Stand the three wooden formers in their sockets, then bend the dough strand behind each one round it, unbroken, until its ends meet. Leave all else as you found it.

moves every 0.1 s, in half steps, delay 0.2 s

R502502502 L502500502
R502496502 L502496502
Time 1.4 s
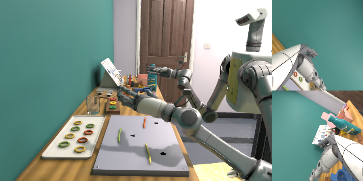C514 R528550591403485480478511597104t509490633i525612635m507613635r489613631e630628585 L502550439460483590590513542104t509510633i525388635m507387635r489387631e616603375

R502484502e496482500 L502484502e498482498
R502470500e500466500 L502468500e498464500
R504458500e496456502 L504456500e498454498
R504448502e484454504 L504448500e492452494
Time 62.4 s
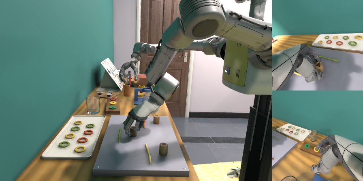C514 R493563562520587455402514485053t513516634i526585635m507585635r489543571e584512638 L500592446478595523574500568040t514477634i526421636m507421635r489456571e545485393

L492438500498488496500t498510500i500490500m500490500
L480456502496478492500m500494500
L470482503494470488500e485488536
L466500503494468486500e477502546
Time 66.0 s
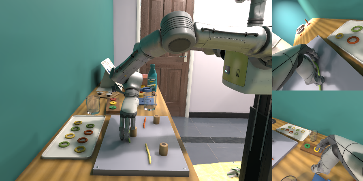C514 R493563562520587454402514485053t513516634i526585635m507585635r489543571e584512638 L494597446499600499506501600065t512490634i526409636m507409635r489456571e535497416

L528508500
L526508498
L526508498
L524508500
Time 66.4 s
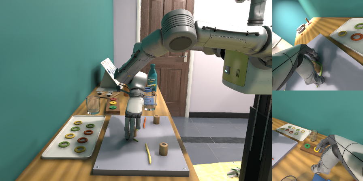C514 R493563562520587454402514485053t513516634i526585635m507585635r489543571e584512638 L499597446499600499506501600065t512490634i526409636m507409635r489456571e535496415

L522508500498500500500
L520506496496500500500
L518504490492500498500
L516504482492500498500
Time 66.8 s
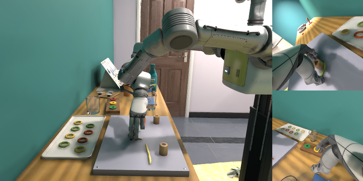C514 R493563562520587454402514485053t513516634i526585635m507585635r489543571e584512638 L503597446499600498506502600065t512490634i526409636m506408636r489456571e536495414

L516504478494502500500t500498501
L512506472
L509506470496500498500t501496500m501501499
L507506470t501494500
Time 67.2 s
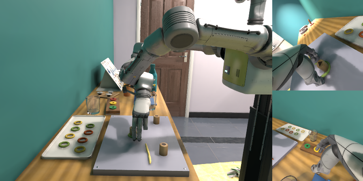C514 R493563562520587454402514485053t513516634i526585635m507585635r489543571e584512638 L505596442499600495507505600069t511493634i526409636m506408636r489456571e536494413

L506508474498500500500t501493500e502496494
L504508482
Lt501493500
Lt501492500
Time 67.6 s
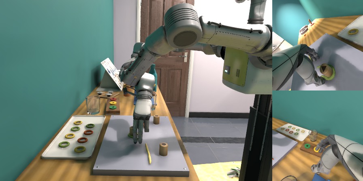C514 R493563562520587454402514485053t513516634i526585635m507585635r489543571e584512638 L506596438499600495507505600067t512492634i526409636m507409635r489456571e537492410

hold
L502506496t501492500
L502498496
L504490498
L506490506504500498500t500501500
L506494514512500498500t499504500
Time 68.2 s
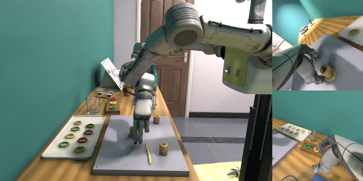C514 R493563562520587454402514485053t513516634i526585635m507585635r489543571e583512638 L506596437499600494507506600060t513485634i526409636m507409635r489456571e537492410

L508496518518500496500t499505500
L508498518522500496500
L508508516520500498500
L512516516516500500500
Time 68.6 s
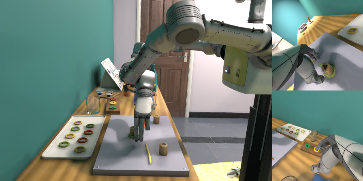C514 R493563562520587454402514485053t513516634i526585635m507585635r489543571e584512638 L507594441502600504507496600063t512488634i526409636m507409635r489456571e539491405

L514512518
L516506522
L514508526502500498500i499503500
L512508528i499504500
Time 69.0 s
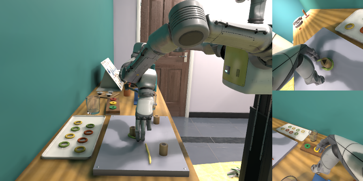C514 R493563562520587455402514485053t513516634i526585635m507585635r489543571e584512638 L509596445502599513506487599066t512489634i527406636m507409635r489456571e539492404

L510508528i499505500
L507506530i499506500
L503506530i499506500
L499506530i499506500
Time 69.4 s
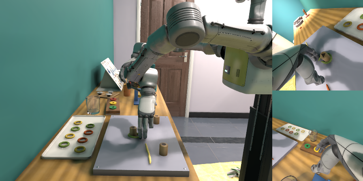C514 R493563562520587455402514485053t513516634i526585635m507585635r489543571e583512638 L511596451502599512506488599066t512489634i526405635m507409635r489456571e537493408

L496506524i499505500
L496506516
L500506510
hold
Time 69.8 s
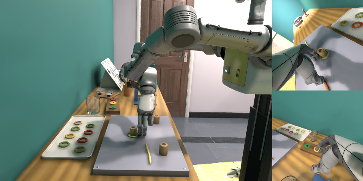C514 R493563562520587455402514485053t513516634i526585635m507585635r489543571e583512638 L510596457503599513506487599064t512489634i525410635m507409635r489456571e536494413

Li501502501
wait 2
L500506498i501501500
L500498498
L502490496
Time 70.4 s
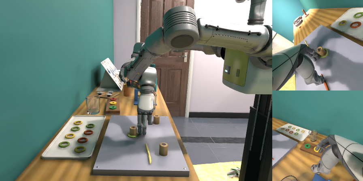C514 R493563562520587454402514485053t513516634i526585635m507585635r489543571e584512638 L510596458503599513506487599064t512489634i525410636m507409635r489456571e536494413

L506486486i500499500
L510486476i500498500
L510488474
L506492478
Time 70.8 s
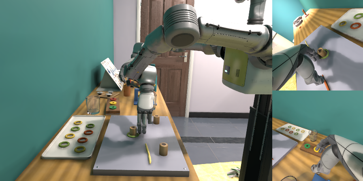C514 R493563562520587454402514485053t513516634i526585635m507585635r489543571e584512638 L511593456503599513506486599064t512489634i526410636m507409635r489456571e537492410

L504496488
hold
hold
hold
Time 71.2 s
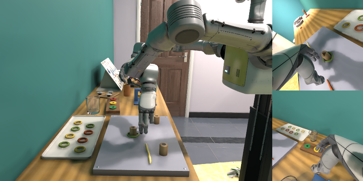C514 R493563562520587455402514485053t513516634i526585635m507585635r489543571e584512638 L512591452503599514506486599064t512489634i526409636m507409635r489456571e538490407

L502488498
L502472500
L500454510498502500500
L498448524496504500500
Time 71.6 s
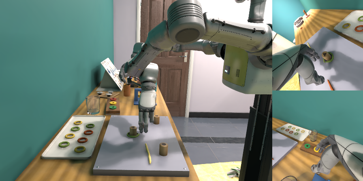C514 R493563562520587455402514485053t513516634i526585635m507585635r489543571e584512638 L511588452503599513506486599064t512489634i526409636m507409635r489456571e539488406

L493470554492506502500e489480558
L487500584488508504500e476506602
L484512600486510504500e476518620
L486514598486512504500
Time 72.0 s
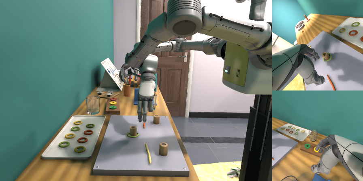C514 R493563562520587455402514485053t513516634i526585635m507585635r489543571e584512638 L510582464502600508511492599064t512489634i526409636m507409635r489456571e536485419

L491532572490508504500
L497548544494504504500
L498548520
L500534508
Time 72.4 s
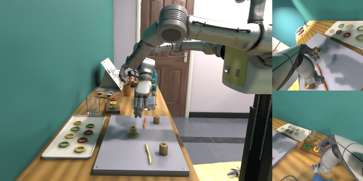C514 R493563562520587454402514485053t513516634i526585635m507585635r489543571e583512638 L507588480500600499517501599064t512489634i526409636m507409635r489456571e534492439

L500518502
L502506498
hold
hold
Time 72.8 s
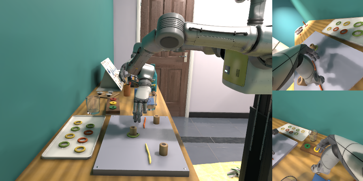C514 R493563562520587455402514485053t513516634i526585635m507585635r489543571e584512638 L506593481500600499517501599064t512489634i526409636m507409635r489456571e534495441

hold
hold
hold
L502502496
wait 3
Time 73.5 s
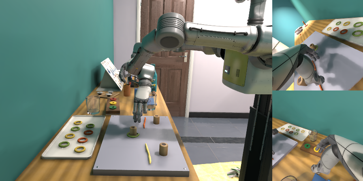C514 R493563562520587454402514485053t513516634i526585635m507585635r489543571e584512638 L506593481500600499517501599064t512489634i526409636m507409635r489456571e533495441

L502508498
L504518498500502500500
L506522498
L508520498
L516514498502500500500
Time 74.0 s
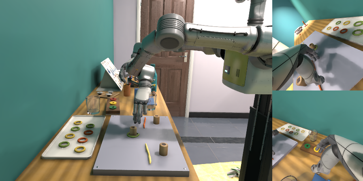C514 R493563562520587454402514485053t513516634i526585635m507585635r489543571e584512638 L507595481500600499518501598064t512489634i526409636m507409635r489456571e533497441

L524506496
L530504495500498500500
L532506495500496500500i499500500
L532506495500494498500m499499501
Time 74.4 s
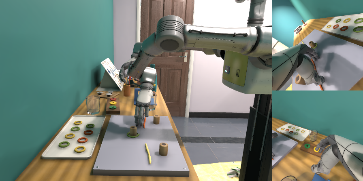C514 R493563562520587454402514485053t513516634i526585635m507585635r489543571e584512638 L510597481499600500518500598064t512489634i526409636m507409635r489456571e533497441

L534504495500494498500
L532506495500494500500
L532506497500494500500
L532506497
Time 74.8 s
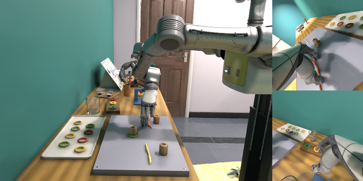C514 R493563562520587454402514485053t513516634i526585635m507585635r489543571e583512638 L516597480500600500514500599065t512489634i525409636m507409635r489456571e533497440

L532506495500496498500
L530506495
L528506498
L526506498
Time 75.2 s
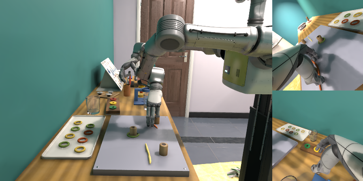C514 R493563562520587454402514485053t513516634i526585635m507585635r489543571e583512638 L522597480500600499510501599065t512489634i525409636m507409635r489456571e533497440

L526506498
L526506500
L526506500
L522504496496500500500
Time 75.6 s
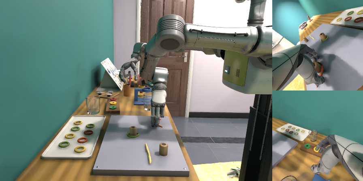C514 R493563562520587454402514485053t513516634i526585635m507585635r489543571e583512638 L527597480500600499510501599065t512489634i525409636m507409635r489456571e533497440

L518502492494500500500
L516502484492500500500
L514502478492500500500
L512502472
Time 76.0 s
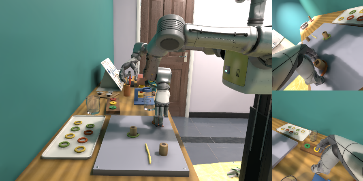C514 R493563562520587454402514485053t513516634i526585635m507585635r489543571e583512638 L531597479500600497510503599066t512490634i525409636m506408636r489456571e533497441

L509504470t500497500
L505504470
L506504472
L504504482t501496500
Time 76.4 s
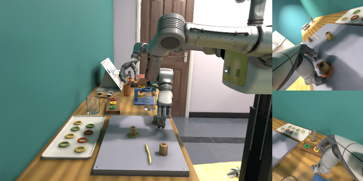C514 R493563562520587454402514485053t513516634i526585635m507585635r489543571e583512638 L533596473499600495510505599067t512492634i525409636m506408636r489456571e533496437

hold
Lt501496500
hold
L502502498
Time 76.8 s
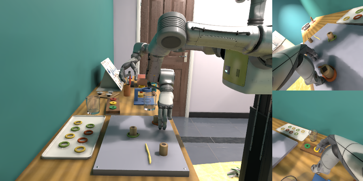C514 R493563562520587454402514485053t513516634i526585635m507585635r489543571e583512638 L533596471500600494510506599066t512490634i525409636m506408636r489456571e533495436

L502496498t501496501
L502488500
L502488506506500498500t500501500
L502494510512500496500
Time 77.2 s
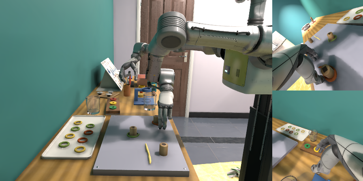C514 R493563562520587454402514485053t513516634i526585635m507585635r489543571e583512638 L533595471500600494510506599062t512487634i525409636m506408636r489456571e533495436

L502498514518500496500t500503500
L502500518522500496500
L506506516520500496500t500501500
L510514512516500498500
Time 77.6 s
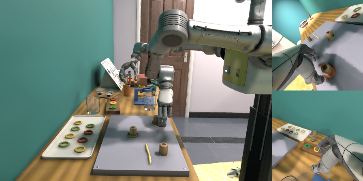C514 R493563562520587454402514485053t513516634i526585635m507585635r489543571e583512638 L534594475503600506510493599065t512489634i525409636m506408636r489456571e534494430

L514512514
L518504518
L518504522i500501500
L516504524
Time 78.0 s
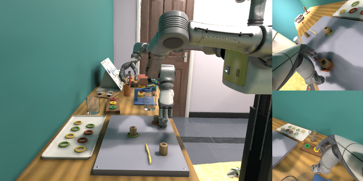C514 R493563562520587455402514485053t513516634i526585635m507585635r489543571e584512638 L536595478504599513510487599065t512489634i525408635m506408636r489456571e533495430

L514504526m501501499
L510504526
L506504526i500502500
L502504526
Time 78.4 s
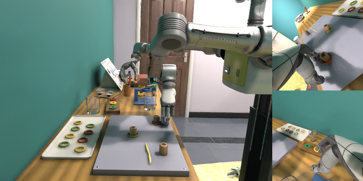C514 R493563562520587455402514485053t513516634i526585635m507585635r489543571e583512638 L539596484504599513510487599065t512489634i526407635m507409635r489456571e533497435

L500504522i500503500
L500504518i500503500
Li500503500
hold
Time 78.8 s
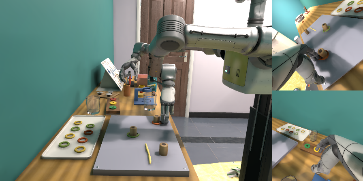C514 R493563562520587454402514485053t513516634i526585635m507585635r489543571e583512638 L539596489504599513510487599064t512489634i526408635m507409635r489456571e533498439

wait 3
L500502500
L502494498
L502486496e502480496
L504484488i500499501
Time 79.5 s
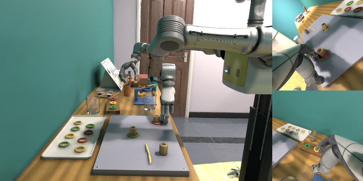C514 R493563562520587454402514485053t513516634i526585635m507585635r489543571e583512638 L539595490504599513510487599063t512489634i526410635m507409635r489456571e533497439

L508486480i500498500
L508488478
L506492482
L504498490
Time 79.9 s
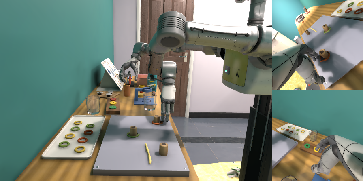C514 R493563562520587454402514485053t513516634i526585635m507585635r489543571e584512638 L539592487504599513510486599064t512489634i526409636m507409635r489456571e534493436

hold
hold
L498504492496500500500
L492506486492500502500
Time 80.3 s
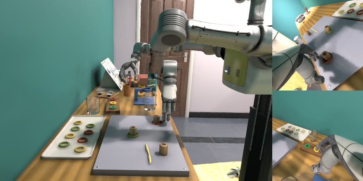C514 R493563562520587454402514485053t513516634i526585635m507585635r489543571e584512638 L540591485504599513510486599064t512489634i526409635m507409635r489456571e534493435

L486510480486500504500
L482514476482500504500
L482516474480500504500
L484518474482500504500
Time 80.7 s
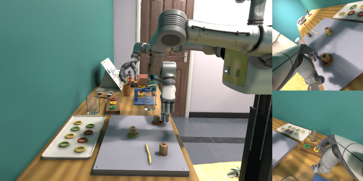C514 R493563562520587455402514485053t513516634i526585635m507585635r489543571e583512638 L537593482502600505510495599064t512489634i526409635m507409635r489456571e534494438

L492518474488500504500
L498516476494500502500
L500510476
L500504474
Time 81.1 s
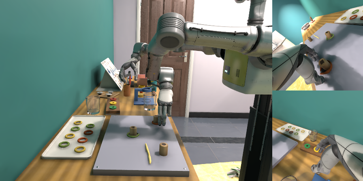C514 R493563562520587454402514485053t513516634i526585635m507585635r489543571e583512638 L534596476500600494510506599064t512489634i526409635m507409635r489456571e533496440

L500504476
L500504482t501496500
L502504490
Lt501495500
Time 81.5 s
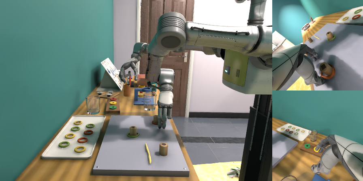C514 R493563562520587454402514485053t513516634i526585635m507585635r489543571e583512638 L533596472500600494510506599067t512492634i526409635m507409635r489456571e533495436

hold
Lt501495500
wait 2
L502496498
L504488502
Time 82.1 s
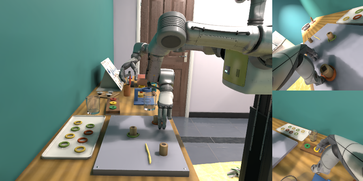C514 R493563562520587454402514485053t513516634i526585635m507585635r489543571e583512638 L533596471500600494510506599064t512490634i526409635m507409635r489456571e533495436

L510486516506500500500t500501500
L519488532512500498500t500502500
L523488546520500496500t500503500
L525488552524500496500
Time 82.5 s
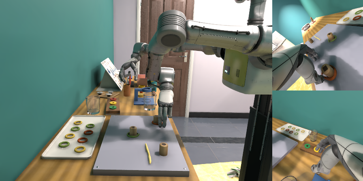C514 R493563562520587454402514485053t513516634i526585635m507585635r489543571e583512638 L534594474500600497510503599062t512487634i526409635m507409635r489456571e534493436

L523490542520500496500
L516494528514500496500
L508498514
hold
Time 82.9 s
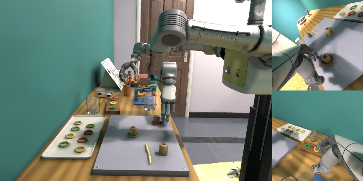C514 R493563562520587454402514485053t513516634i526585635m507585635r489543571e583512638 L539591484503599511510489599064t512489634i526409635m507409635r489456571e534493435

hold
hold
L496508484498500500500
L490514474
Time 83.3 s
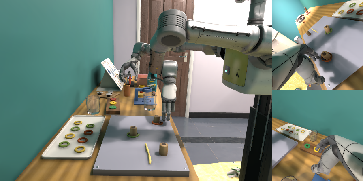C514 R493563562520587454402514485053t513516634i526585635m507585635r489543571e583512638 L540591486504599513510487599064t512489634i526409635m507409635r489456571e534493435

L490522474500500502500
L494524484502500502500
L500518500502500500500
L504508514502500500500
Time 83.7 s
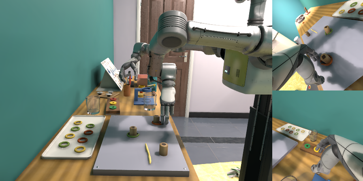C514 R493563562520587455402514485053t513516634i526585635m507585635r489543571e583512638 L537595481504599513510487599064t512489634i526409635m507409635r489456571e533495432

L508504520
L508504522
L504504520i500503500
L502504516
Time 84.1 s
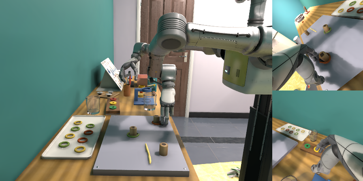C514 R493563562520587454402514485053t513516634i526585635m507585635r489543571e583512638 L538596485503599513510487599066t512489634i526406635m507409635r489456571e533496436

L502504510i500504500
hold
Li500504501
hold
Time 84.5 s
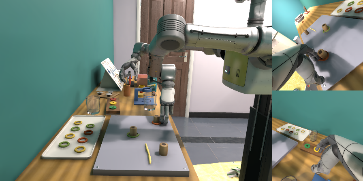C514 R493563562520587454402514485053t513516634i526585635m507585635r489543571e583512638 L538596487503599513510487599064t512490634i526409635m507409635r489456571e533497438

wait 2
L504496500
L504488498
L506484494i500499499
L510486490
L510490490i500498500
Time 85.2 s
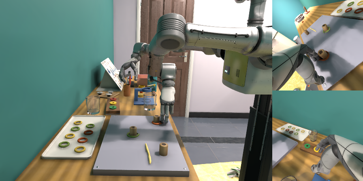C514 R493563562520587454402514485053t513516634i526585635m507585635r489543571e583512638 L538594487503599513510486599063t512490634i526412636m507409635r489456571e533495437

L508492492
L504496494i500499500
hold
hold
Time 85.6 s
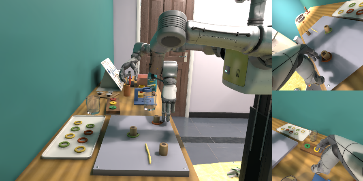C514 R493563562520587454402514485053t513516634i526585635m507585635r489543571e584512638 L540591485503599514510486599064t512490634i526409636m507409635r489456571e534494435

hold
L504486498
L502468496
L496454484
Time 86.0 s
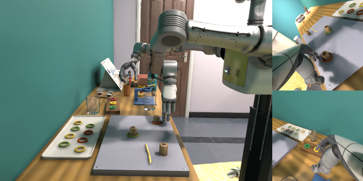C514 R493563562520587454402514485053t513516634i526585635m507585635r489543571e584512638 L540590485504599513510486599064t512490634i526409635m507409635r489456571e534493435

L487450466498498500500
L473466438496496500500e511460446
L461488415496496500500
L456500405496496502500
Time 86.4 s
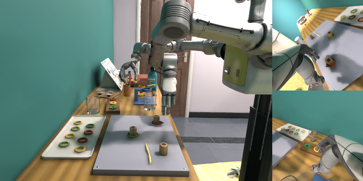C514 R493563562520587454402514485053t513516634i526585635m507585635r489543571e583512638 L536581478503599512509488599064t512490634i526409635m507409635r489456571e535485427

L458504403494496502500
L458506403492496502500
L460506403494496502500
L460506403494496502500
